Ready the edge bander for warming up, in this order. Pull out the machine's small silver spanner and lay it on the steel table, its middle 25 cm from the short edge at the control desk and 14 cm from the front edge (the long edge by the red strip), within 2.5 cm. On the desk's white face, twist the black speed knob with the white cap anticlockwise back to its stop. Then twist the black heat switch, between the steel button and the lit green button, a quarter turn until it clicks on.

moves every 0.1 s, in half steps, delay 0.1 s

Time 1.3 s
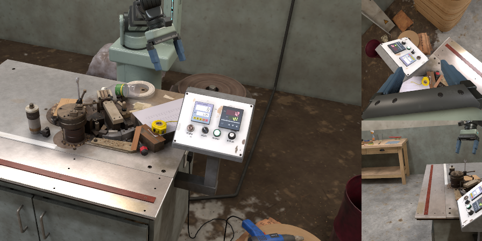C534 R504672586536587466423507436094e480633628

hold
R492500505
R481500512496498499493
R455498528493494497500
R431498542491490496494
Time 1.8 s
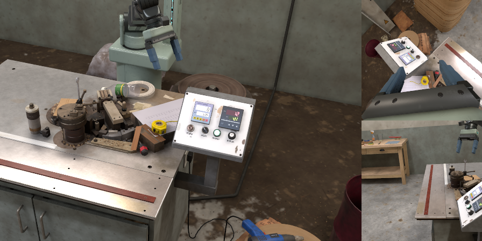C534 R502672588537586465424506436087e479633629

R403498558487488495500
R394500565486486492494
R386502570484486492500
R387504567483486494493
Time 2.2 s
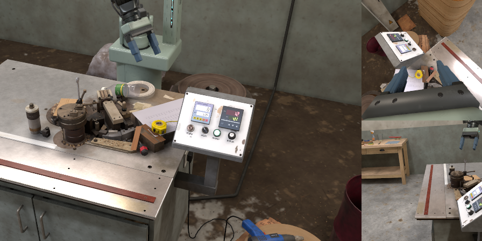C534 R482671600544581460430503429075e459636642

R385506568483486494500
R384510565486486492493
R384516565486486492500
R385520561488486493493
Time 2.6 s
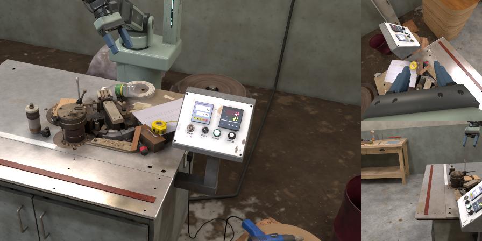C534 R454673615554572456439497421061e427644662

R386526559487486495500
R384534557488486493493
R385544555489484494500
R390552548491482495493
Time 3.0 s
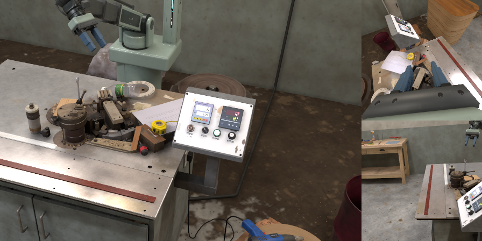C534 R433679626561566455446493416047e409651672

R393566539493482495500
R401582531497482497495
R415598517501480496500
R426610504505478498496
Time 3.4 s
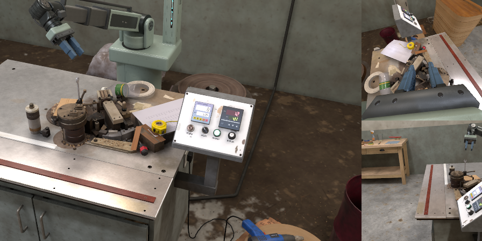C534 R410696634569562463459491409035e381670676

R446616490509480499500
R466610483513482500500
R482590480512486502500
R491558484507492503500
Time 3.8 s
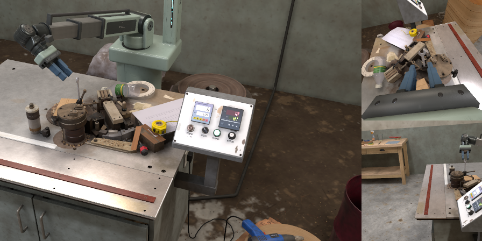C534 R402717632574563475470498405031e372685668

R497532492506496502500
R499512497
hold
hold
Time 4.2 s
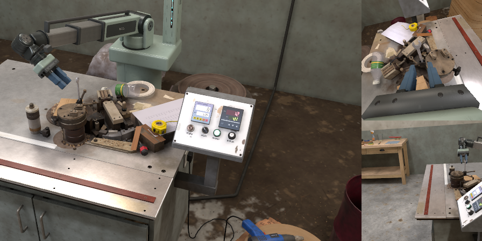C534 R401723630574564480473500404031e370691663

R503500499500500500497
R512506496
R524512494
R535516492499500502497
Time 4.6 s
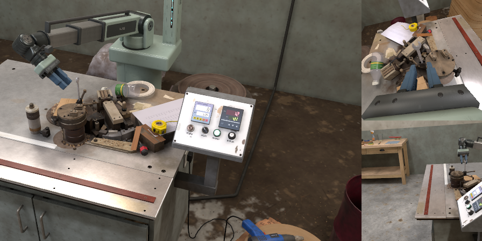C534 R403723629574564480473500404028e371691663

R540516490499500502494
R538516489
R531514490
R519508494
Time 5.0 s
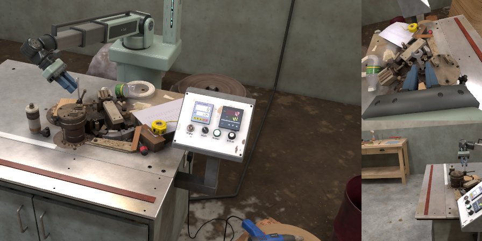C534 R410727627573565479473500404022e378694661

hold
hold
R498500499498500499478
hold
hold
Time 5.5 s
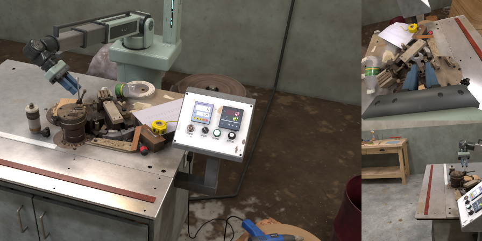C534 R412727627574564479473500404022e380695661

hold
hold
hold
hold
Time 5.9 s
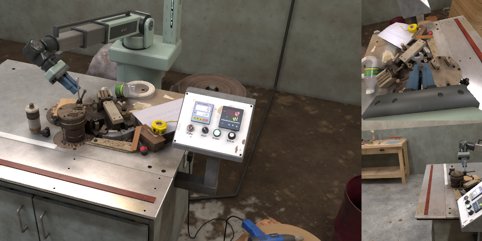C534 R412727627574564479473499404008e380695661

hold
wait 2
R500486500
R500472500
R500454500
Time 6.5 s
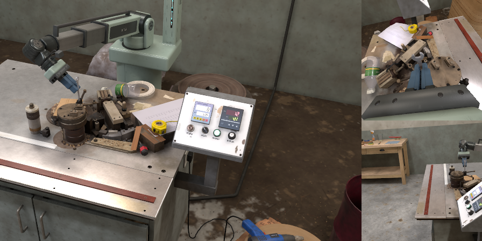C534 R412725627574564479473499404007e380694661

R500444500
R500446500
R500462500
R502478501
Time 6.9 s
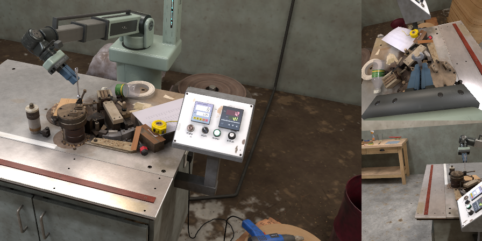C534 R412715627573564479473499404007e380685661

hold
hold
hold
R501494485495504502500
R505484463487510506500
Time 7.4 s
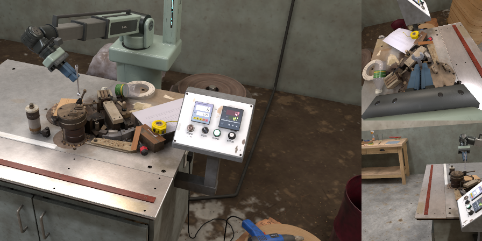C534 R412713626573564477472498404007e381683661

R513472430473520515500
R521466403460528526500
R529470383454532538500
R533482373454530549500
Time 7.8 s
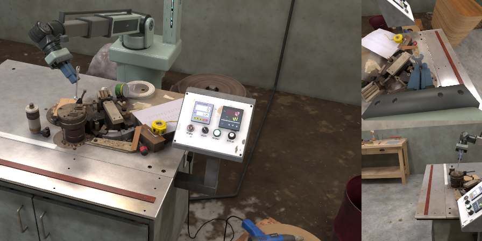C534 R415708611560566455461475412007e388678659

R536502377460522560500
R539522386468514567500
R542542400481506574500
R543558416494498577500
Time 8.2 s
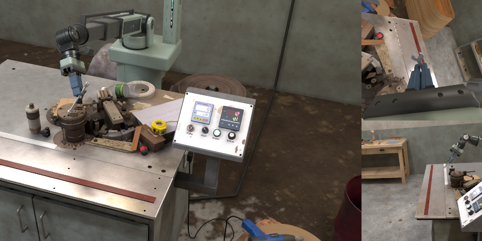C534 R423710586522569431470438428007e412677651

R545572427510494576500
R544582435521490574500
R544590446530490569500
R544594452538490564500
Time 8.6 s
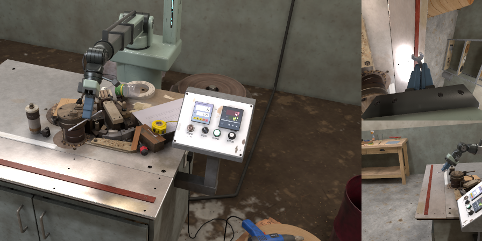C534 R433728570483578440513441420007e444688630

R542596456542494554500
R542596456545496551500
R544594457543498544500
R545590459542500537500
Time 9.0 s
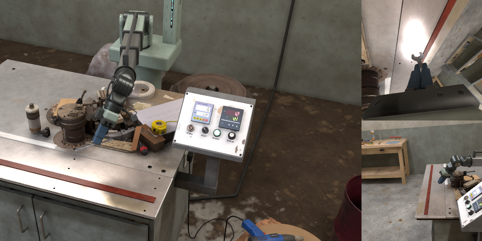C534 R441745562457581460531471409007e461700613

R539590464536502530500
R530584471526502521500
R517568483515500510500
R507548494
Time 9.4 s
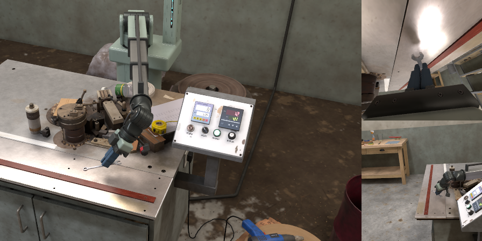C534 R448763555442578479533499406007e478717594

R502530501500500500500
R500520500498500499519
hold
R499502502500500500500
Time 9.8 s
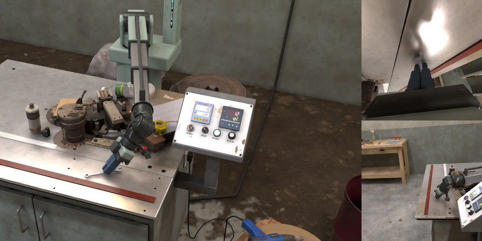C534 R448769555441578479533499406007e479725592

hold
R500500500
hold
hold
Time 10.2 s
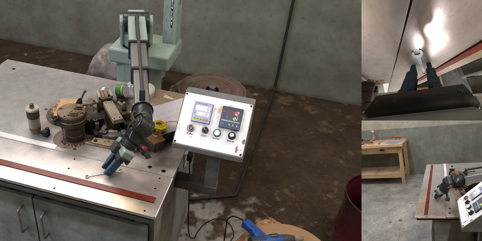C534 R448769555441578479533500406026e480725592

hold
R500484500
R504464500500498500500
R524438492494492498500
R549418482488482498500
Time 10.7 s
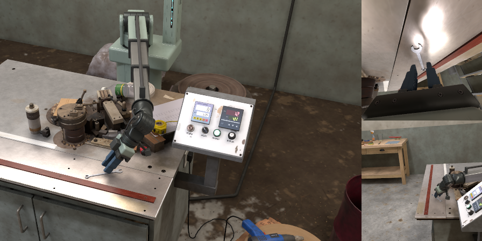C534 R449764555442578478534499406026e480721592

R574406474482472497500
R590402470478466496500
R603398466474462496500
R602400468474464496503
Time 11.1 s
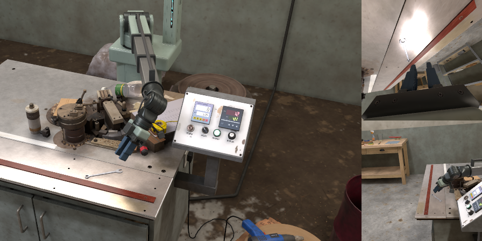C534 R465744550450575456553486416026e488706598

R609406473477466498500
R614414477484468496500
R620432488495472496500
R629444497506476496500
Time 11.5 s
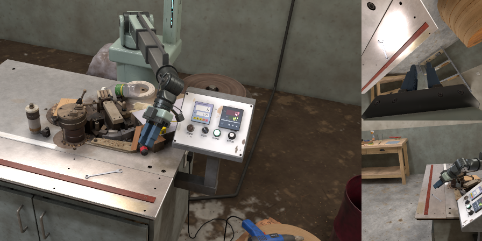C534 R488726544465569436570474433028e501692605

R638464509521482495500
R636480519534486496500
R639494527547486494500
R641502534555486495500
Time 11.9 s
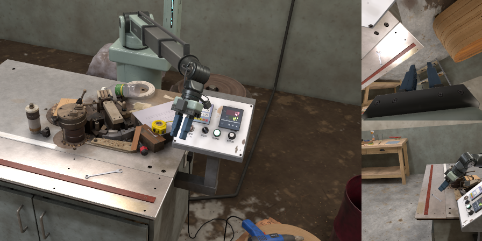C534 R516719547475580445577483439029e520680603

R641514540562486494500
R634522546567484493503
R622524544564482494500
R609524541558482494500
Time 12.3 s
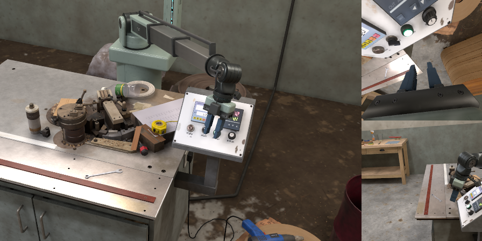C534 R545722556483597483584505446029e543672590

R580518532543488495500
R548514520527492495503
R522506510
hold
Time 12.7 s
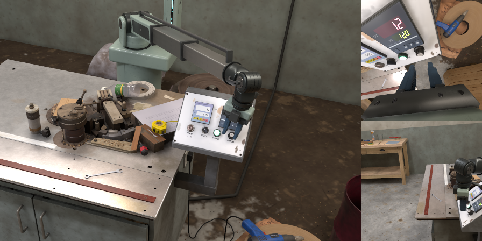C534 R560725561486599508589516456032e558673580

hold
R498502499
hold
hold
hold
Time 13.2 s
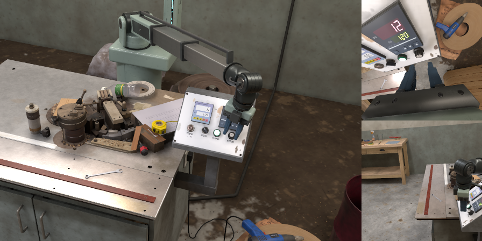C534 R560725562486599508589516456032e558673579

R500506506502500501500
R502514511
R504520517
R504522518
R503520516
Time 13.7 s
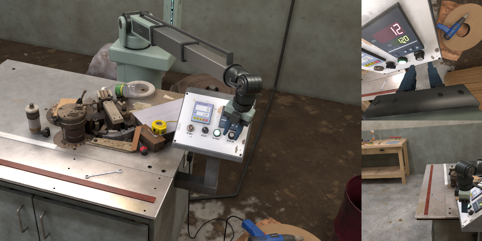C534 R561727564486599509588516456032e559676581

R502516511
R502508507
hold
R500500500500500500497
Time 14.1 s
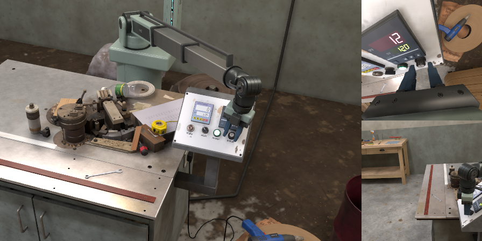C534 R561731566486599509589516456032e559679584

hold
hold
hold
hold
R500500500500500500497
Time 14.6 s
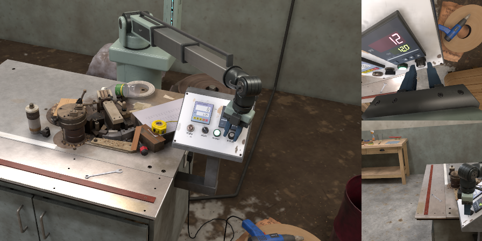C534 R561731566486599509589516456029e559679584

hold
R500500500500500500497
hold
R500502500500500500497
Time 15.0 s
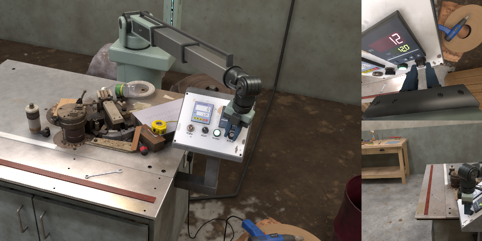C534 R561731566486599509589516456022e559679584

hold
R500500500500500500497
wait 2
R500502500498492493500
R501502498497484486500
R503502499495476479500
R503502499493470474500
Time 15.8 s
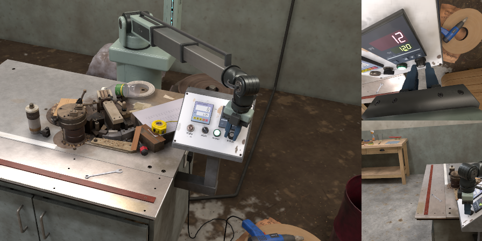C534 R561731566490599507591512461022e557678584

R503500499492466471500
R503500499490466470500
R503500499490466470500
R503500499492466471500
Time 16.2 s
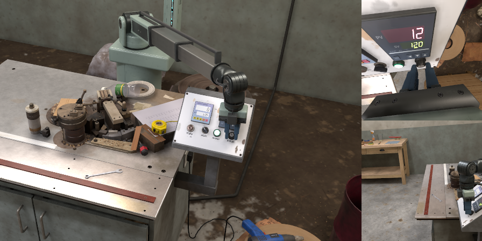C534 R562731566509600502598491483022e547678588

R503500499492466471500
R503500499492466471500
R502500501492466471500
R502500501492466471500
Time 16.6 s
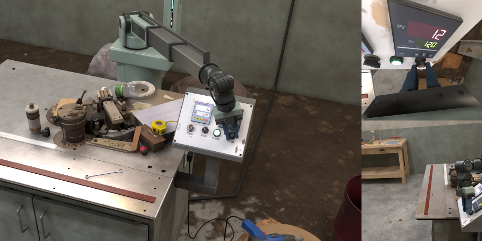C534 R563730566532595501594468511022e535681588

R502500501492466469500
R502500501493468472500
R502500501494472476500
R502500501494478481500
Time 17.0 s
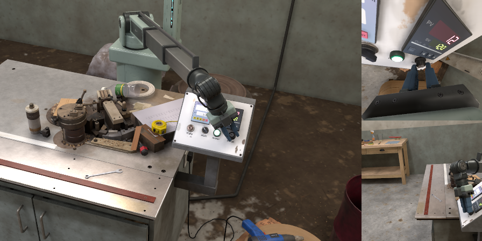C534 R564730566549587505582452532022e528685587

R500500500495484485500
R500500500497488490510
R500500500500494496507
hold
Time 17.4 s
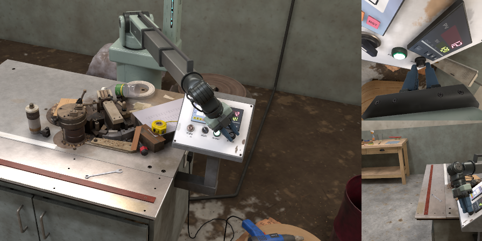C534 R564730566558581509571444544022e524687585

R500500500500500500500
hold
R500500500
R500500500499502502500
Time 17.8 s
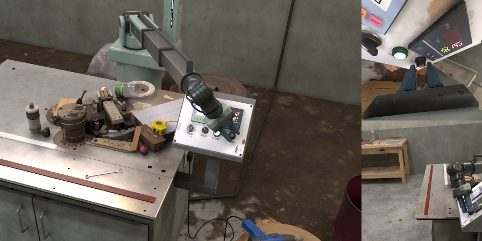C534 R564730566558581510570444545029e523688584

R500502500503510510500
R500502500506520519500
R496502499508532529500
R494500498510542536500
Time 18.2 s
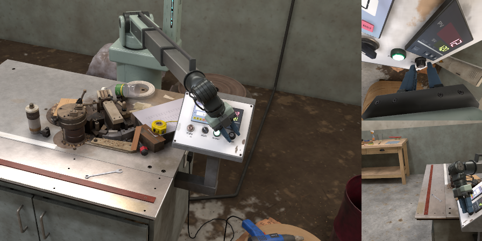C534 R564730566551586507579450536029e526686585

R494502498510546540500
R496502499510546540500
R496502500510546540500
R496502500512546541500
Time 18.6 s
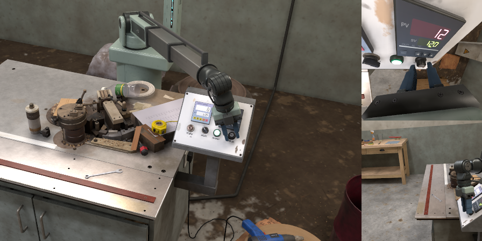C534 R562731566527596501596473504029e537681588

R496502500512546541500
R494500500510546540500
R497498503508538535500
R496500500507530528500
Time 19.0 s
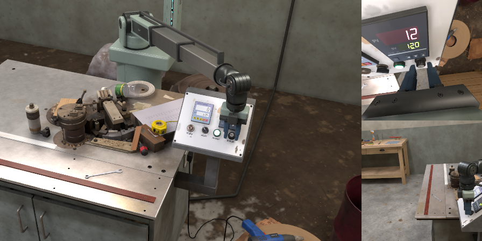C534 R562731566499600504595502470029e551678587

R497500501506522519500
R499500502505516515497
hold
R500500500501502503500
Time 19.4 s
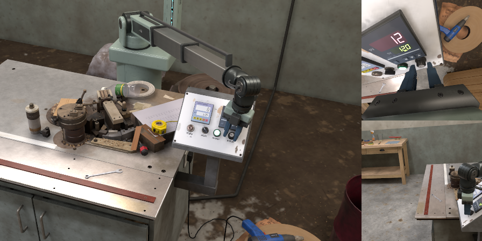C534 R561731566486599509589516457029e558678584

R498500499
R500500500500500500497
hold
R500500500500500500497
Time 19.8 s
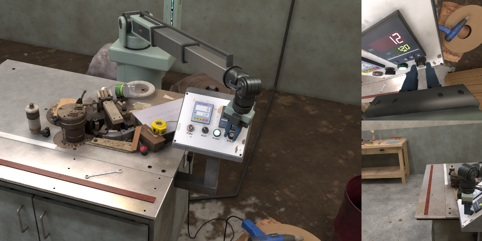C534 R561731566486599509589517457023e559679583

hold
R500500500500500500497
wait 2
R500502500498492493500
R501502498497484486500
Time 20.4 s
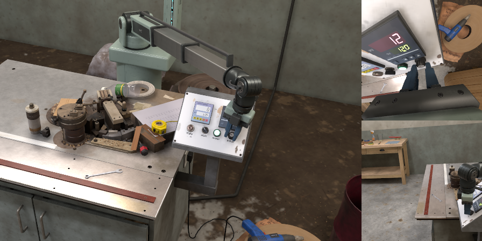C534 R561731566486599509589516457022e559679583

R501502498493476478500
R503502499491470473500
R503500499492468471500
R503500499492466471500
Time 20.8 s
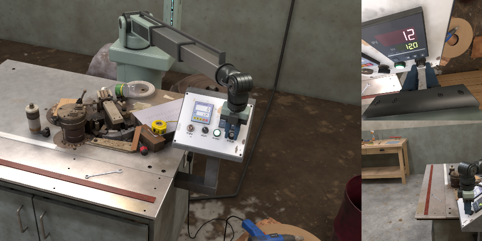C534 R562731566502600503597499474022e553678586

R503500499492466471500
R503500499492466471500
R503500499492466471500
R503500499490466470500
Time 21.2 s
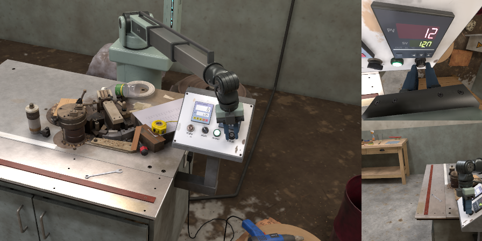C534 R563731566522598501598478498022e542679588

R502500501490466470500
R502500501492466471500
R502500501492466471500
R502500501492466471500
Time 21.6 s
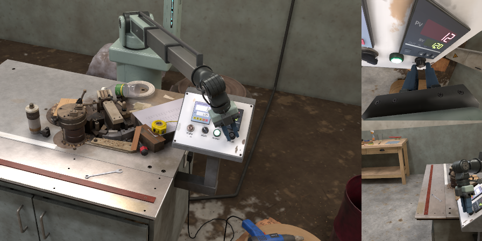C534 R563730566545589503586456526022e530683587

R502500501494472476500
R502500501494478481500
R502500501497482486500
R500500500497488490510
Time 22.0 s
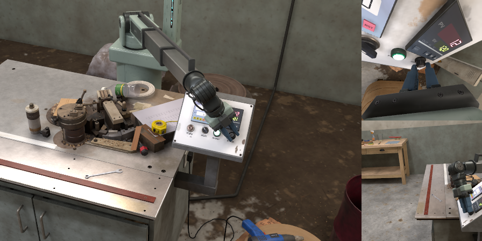C534 R564730566556582508574446541022e525686585

R500500500498492495507
hold
hold
hold
